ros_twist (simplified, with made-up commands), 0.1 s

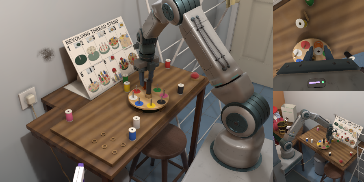R 533 -255 874, -1 0 -100, -41 -91 1, 37. Camera -14 781 1580, 42 -73 -54, -86 -50 0

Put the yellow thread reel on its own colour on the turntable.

twist: {linear: {x: 0.049, y: 0.005, z: 0.143}, angular: {x: 0.00, y: 0.00, z: -0.26}}
gripper: {position: 0.037}
